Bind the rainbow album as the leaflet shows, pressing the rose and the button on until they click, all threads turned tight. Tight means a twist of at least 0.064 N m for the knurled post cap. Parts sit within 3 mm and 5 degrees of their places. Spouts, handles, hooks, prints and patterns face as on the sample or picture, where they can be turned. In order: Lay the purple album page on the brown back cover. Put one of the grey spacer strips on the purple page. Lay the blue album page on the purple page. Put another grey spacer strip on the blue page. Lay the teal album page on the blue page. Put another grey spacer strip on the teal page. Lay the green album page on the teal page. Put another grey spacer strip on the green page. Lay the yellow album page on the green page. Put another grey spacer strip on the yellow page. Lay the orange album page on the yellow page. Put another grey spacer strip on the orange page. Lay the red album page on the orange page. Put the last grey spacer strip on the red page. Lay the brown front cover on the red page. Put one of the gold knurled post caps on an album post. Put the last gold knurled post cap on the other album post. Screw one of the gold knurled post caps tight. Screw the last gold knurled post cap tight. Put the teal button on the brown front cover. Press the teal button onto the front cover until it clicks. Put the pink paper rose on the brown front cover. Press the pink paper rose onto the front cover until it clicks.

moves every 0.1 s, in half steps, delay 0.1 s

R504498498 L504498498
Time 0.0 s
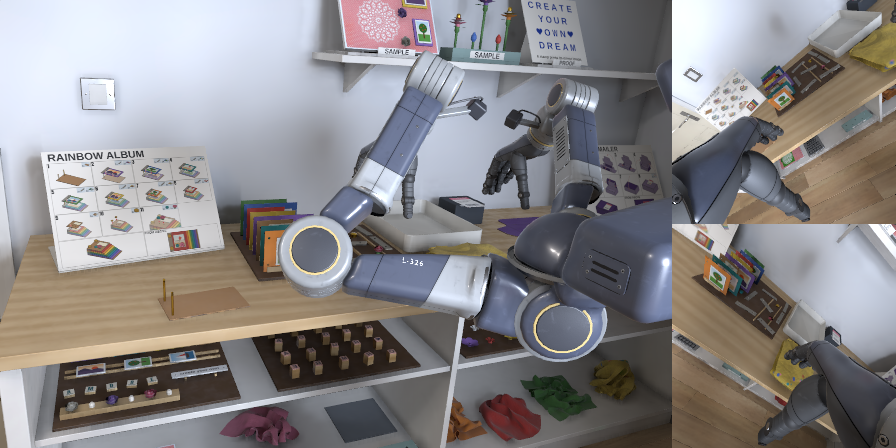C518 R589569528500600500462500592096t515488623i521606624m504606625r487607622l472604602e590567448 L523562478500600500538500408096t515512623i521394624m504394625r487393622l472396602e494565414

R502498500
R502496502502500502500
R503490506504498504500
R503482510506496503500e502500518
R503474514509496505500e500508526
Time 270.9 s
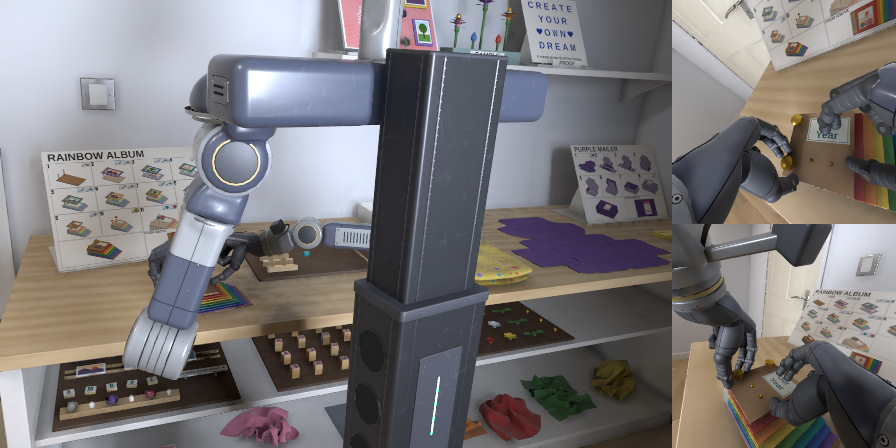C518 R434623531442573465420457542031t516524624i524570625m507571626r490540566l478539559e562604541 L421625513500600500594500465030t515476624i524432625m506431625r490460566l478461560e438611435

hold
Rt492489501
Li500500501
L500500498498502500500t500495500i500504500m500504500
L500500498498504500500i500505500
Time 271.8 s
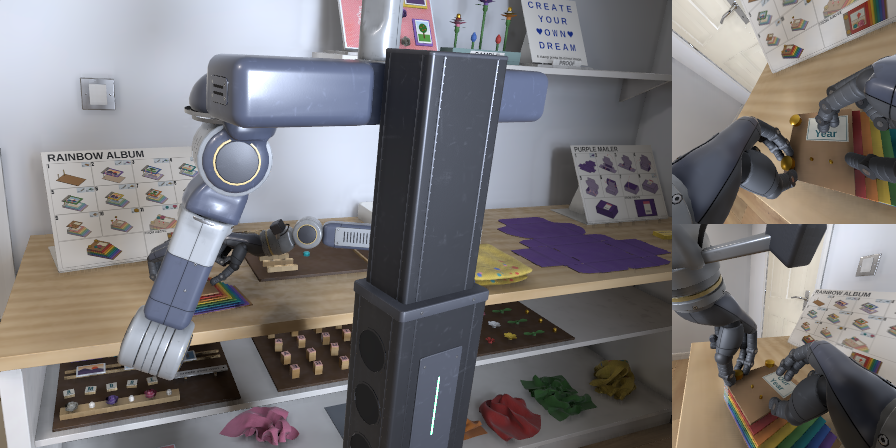C518 R434623531442573465420457542031t516524625i524570625m507571626r490540566l478539559e562604541 L421625513500600500591500458017t515470624i524439626m506437625r490460566l478461560e435609433

L500498498500538500500t500493498i499503499m500503499l501500499
L500500498500558500500t501484495i498508497m500506497r500500497l501499497
L500500498500570500500t501483494m500506497
L500500498500574500500t501480493i498510497m500508497r500500497l501500497
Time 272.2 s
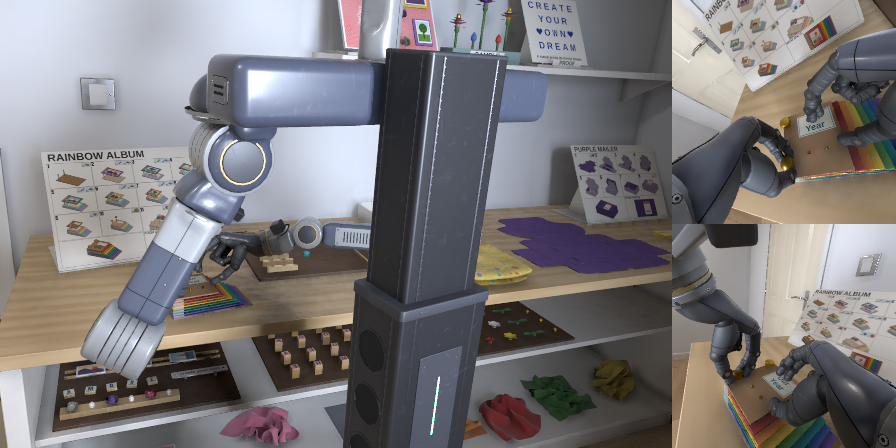C518 R434623531442573465420457542031t516524624i524570625m507571626r490540566l478539559e562604541 L421625513499600499567500425013t516468624i523441625m506440624r490460564l479461557e424601421

L500498498500574498500t501478491i498511496m500509496r500500497l501500498
L500498498500572498500t501476490i498512495m500510495l501500498
L500500498502568500500t501478491r500500497l500500498
L500498498502564500500t500479492i498511496m499509496l500500498
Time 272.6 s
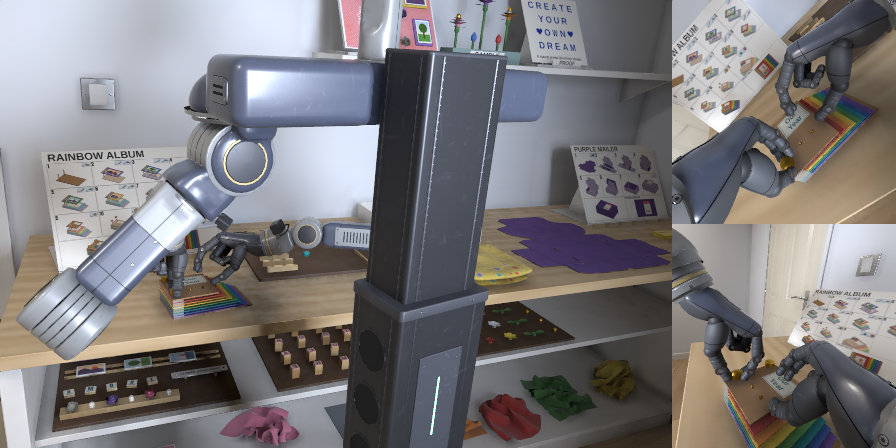C518 R434623531442573465420457542032t516524624i524570625m507571626r490540566l478539559e562604541 L421625513500600499524499403012t516466623i523441625m507439624r490460561l479461555e415589413

L498498498500562498500t500480492r500499497l500500498
L498498500500562500500t500481493l500499498
L498498500500562500500t500482493i499511496m500509496r500499498l500499498e459450518
L498498500500564500500t500483494i499510497m500508497r500499498
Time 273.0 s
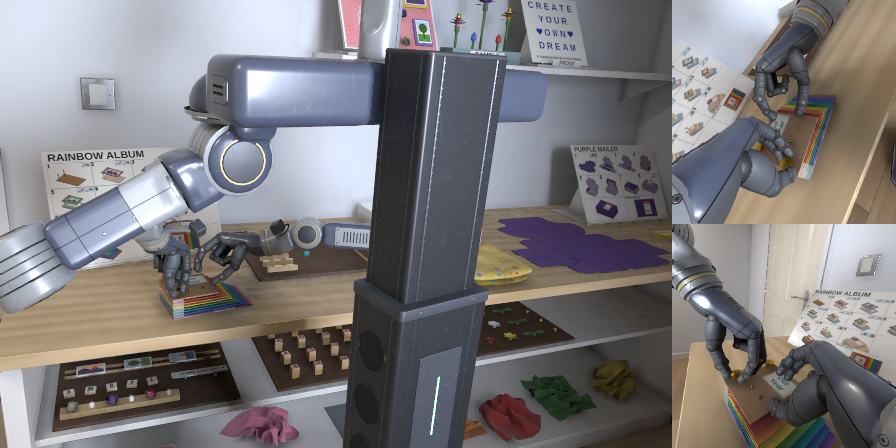C518 R434623531442573465420457542031t516524624i524570625m507571626r490540566l478539559e562604541 L421625513500600499471499404012t516466623i523440625m506439624r490459558l478460552e401570412

L498498502500568500500t500484494l500499499
L500498502500572500500i498509497r500499499
L500498500500578500500t500485495m500507497r500498499l500499499
L500498502500584500500t500486495i499508497
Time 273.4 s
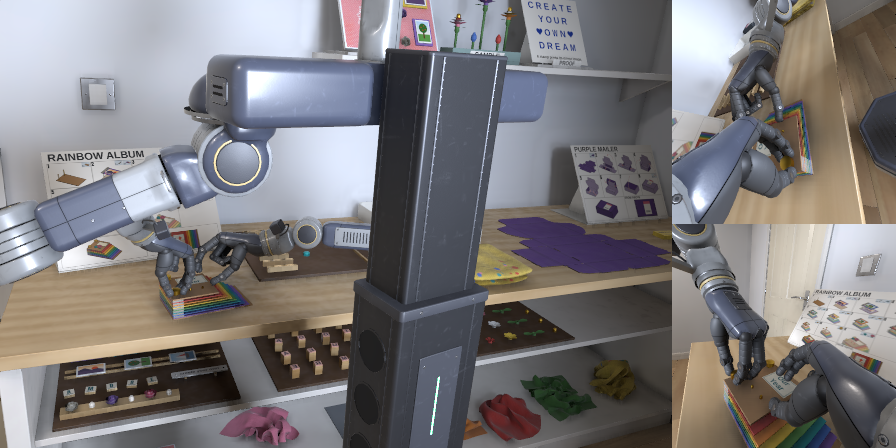C518 R434623531442573465420457542031t516524624i524570625m507571626r490540566l478539559e562604541 L421625513499600500426499433012t516467624i524440625m506439624r490458556l478459551e395567422

Rt493489501 L500498502500590500500e470488585
L500498502500596500500m500506497
L500498502498602500500t500485495m500507497r499500500e478480606
L502498502498606500500t500483494i498508497m499508497
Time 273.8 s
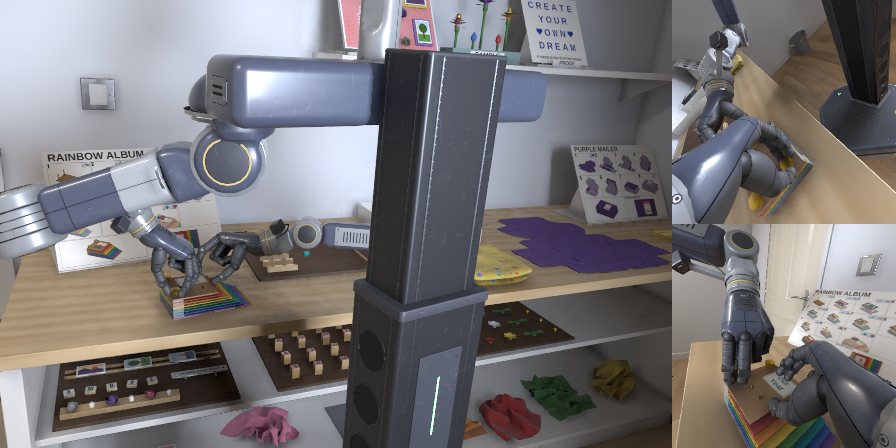C518 R434623531442573465420457542031t516524624i524570625m507571626r490540566l478539559e562604541 L421625513500600500401500490012t516467624i524441625m506439624r490457556l478458551e391566436

L502498502498608500500t500480493i498510496m499510496e494474611
L502498502500608500500e500466606
L504498502500608500500i498511497
L504498502500610502500t500481493i497510497e513456595
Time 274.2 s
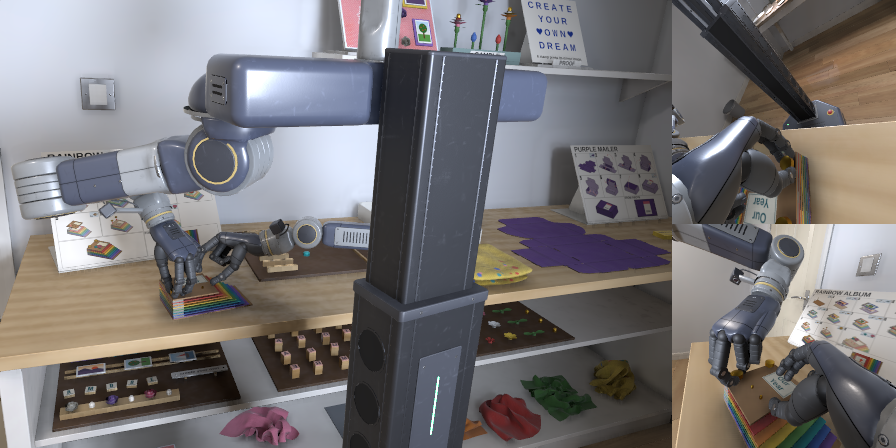C518 R434623531442573465420457542031t516524624i524570625m507571626r490540566l478539559e562604541 L421625513500600500432500573011t516467624i525441625m506440624r490457556l478458551e390559463

L504498500498606502500t500482494i497509497m500509497e514446583
Rt493489500 L504498500498600500500t500486496i498507498m500506498e517440573
L504498500500586500500t499490497i499505498m500504498e517450557
L504498500500566500500t499494498i500503499m500502499
